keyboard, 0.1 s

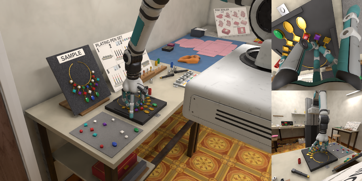R -11 589 952, 0 100 0, -93 0 38, 11, tips 0 -13 147, 103 -33 137, 8 11 147, -8 11 147, -103 -33 136. Base. Camera 1371, 0 47 88, 100 0 0

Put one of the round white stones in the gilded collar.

> f1 x11
